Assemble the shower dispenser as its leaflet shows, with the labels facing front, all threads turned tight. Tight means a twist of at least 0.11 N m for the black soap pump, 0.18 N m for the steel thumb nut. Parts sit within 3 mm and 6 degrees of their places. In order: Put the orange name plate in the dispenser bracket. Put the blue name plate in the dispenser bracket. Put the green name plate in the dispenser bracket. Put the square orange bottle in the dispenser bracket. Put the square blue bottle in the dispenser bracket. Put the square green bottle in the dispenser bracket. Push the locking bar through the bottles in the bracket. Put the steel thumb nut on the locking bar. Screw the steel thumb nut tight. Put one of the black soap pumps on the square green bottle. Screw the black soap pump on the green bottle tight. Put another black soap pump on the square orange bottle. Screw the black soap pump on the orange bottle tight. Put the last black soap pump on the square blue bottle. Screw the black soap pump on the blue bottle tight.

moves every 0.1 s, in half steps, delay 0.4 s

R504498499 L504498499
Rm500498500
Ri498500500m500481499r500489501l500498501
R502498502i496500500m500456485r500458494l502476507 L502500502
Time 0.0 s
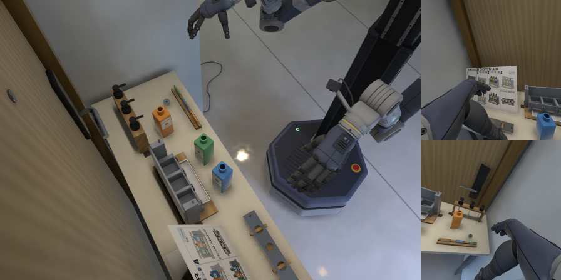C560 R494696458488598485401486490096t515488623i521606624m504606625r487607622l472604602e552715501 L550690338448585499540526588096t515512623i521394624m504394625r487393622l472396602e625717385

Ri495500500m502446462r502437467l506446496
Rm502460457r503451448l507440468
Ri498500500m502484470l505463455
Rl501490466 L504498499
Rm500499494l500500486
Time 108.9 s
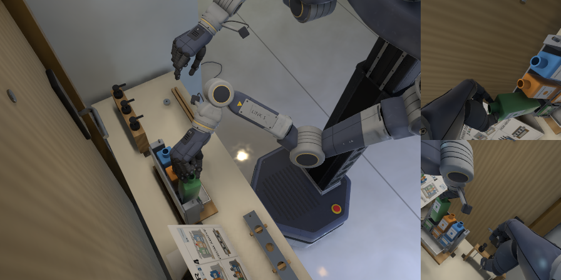C560 R476691413469590470435457437026t515518624i516575625m506543574r490540566l479539560e541671515 L481707337517583446588512545009t515471624i515438625m507455562r490457556l478458551e562705359

L504498499500498502500
L504502499503492504500
L506506499503486504500
L506508501503486504500
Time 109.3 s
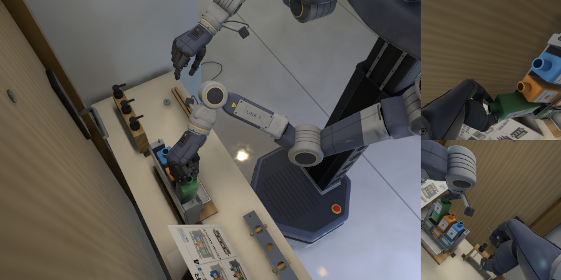C560 R476691413469590470435457437026t515518624i516575625m506543574r490540566l479539560e541671515 L480709337518583447587512548009t515471624i515438625m507455562r490457556l478458551e561704359

L504508501
L502506500
L504506497
L507504496
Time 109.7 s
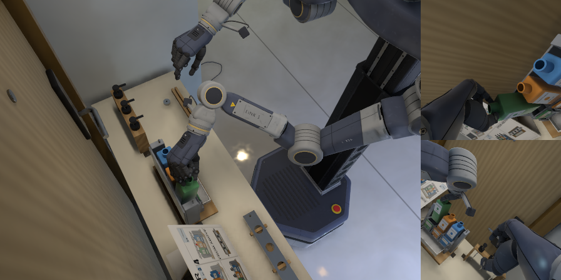C560 R476691413469590470435457437026t515518624i516575625m506543574r490540566l479539560e541671515 L480709337520584449584512553009t515471624i515438625m507455562r490457556l478458551e560703359

L512502498
L514500497
L514500497
L508502498499500496500
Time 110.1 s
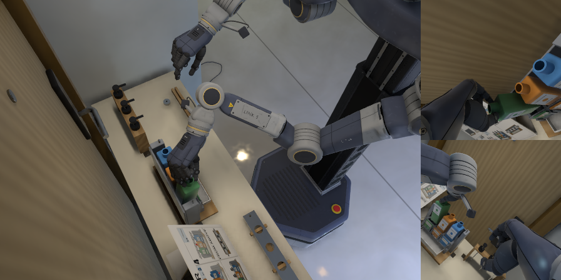C560 R476691413469590470435457437026t515518624i516575625m506543574r490540566l479539560e541671515 L480711337521584450582513556009t515471624i515438625m507455562r490457556l478458551e561703360

L500504500499500494500
L494504501498500492500
L494504501498500492500
L494506501499500494500
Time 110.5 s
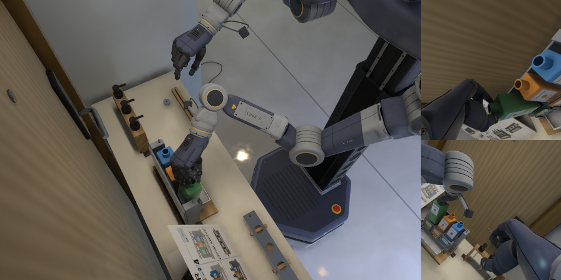C560 R476691413469590470435457437026t515518624i516575625m506543574r490540566l479539560e541671515 L482712336521584450582513556009t515471624i515438625m507455562r490457556l478458551e562705359

L495506503499500494500
L495506503497500495500
L492506502497500495500
L492506502499500496500
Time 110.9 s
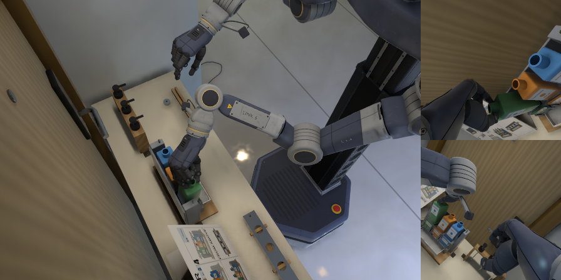C560 R476691413469590470435457437026t515518624i516575625m506543574r490540566l479539560e541671515 L481713336525582449583509556009t515471624i515438625m507455562r490457556l478458551e560703360

L494506501499500496500
L494506501499500496500
L494506501499500496500
L496508501499500496500
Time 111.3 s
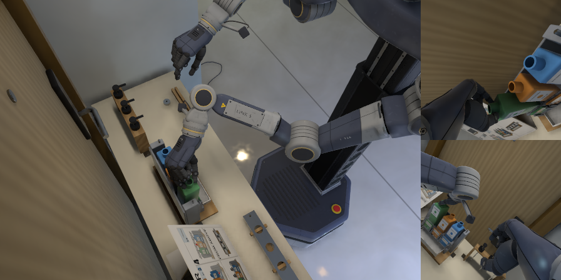C560 R476691413469590470435457437026t515518624i516575625m506543574r490540566l479539560e541671515 L479715337529580447583506556009t515471624i515438625m507455562r490457556l478458551e558700361

L498508500
L498508500500500498500
L500508500
L502508500
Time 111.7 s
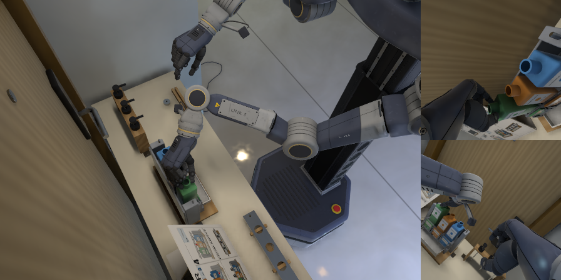C560 R476691413469590470435457437026t515518624i516575625m506543574r490540566l479539560e541671515 L477716337532579447583504556009t515471624i515438625m507455562r490457556l478458551e556698361

L504510499
L504510499
L504510499
L504510499
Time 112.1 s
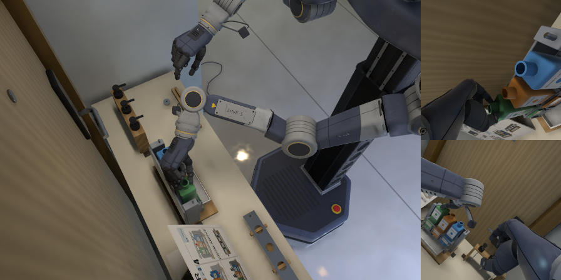C560 R476691413469590470435457437026t515518624i516575625m506543574r490540566l479539560e541671515 L476719338534578446583503556009t515471624i515438625m507455562r490457556l478458551e555696362

L502506500
hold
hold
L504498499
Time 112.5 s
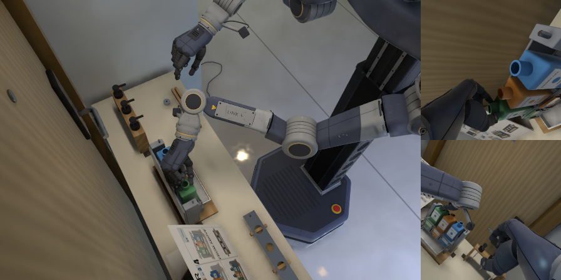C560 R476691413469590470435457437026t515518624i516575625m506543574r490540566l479539560e541671515 L476721338533578446583503556009t515471624i515438625m507455562r490457556l478458551e556697362

Lt502483495i502515496
Lt501492498i501507498
Lt500501500i500500499
Lt500502500i500499500
Lt500503500i500498500
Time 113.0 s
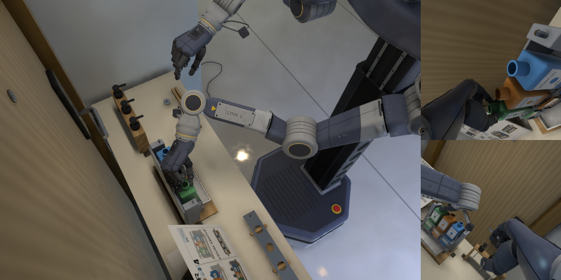C560 R476691413469590470435457437026t515518624i516575625m506543574r490540566l479539560e541671515 L476722338533578446583503556009t515471624i515438625m507455562r490457556l478458551e556697362

Lt500503500i500497500
Lt500507500i500492500m500500502r500502502l500501501
Lm500502507r500502506l500500503
Lt500504500m500502508l500501504
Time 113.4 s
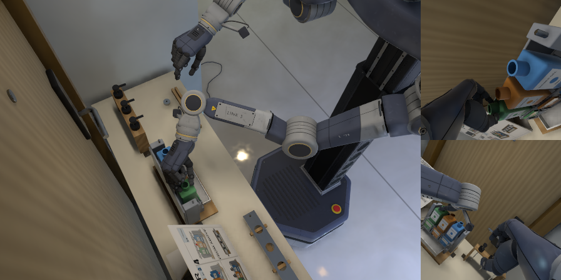C560 R476691413469590470435457437026t515518624i516575625m506543574r490540566l479539560e541671515 L476722338533578446583503556012t515472624i515436625m507455562r490457556l478458551e556698362

Lm500501507
Lm500499505r500500502l501503504
Lr500500502l501502503
Lr500500502l501501503
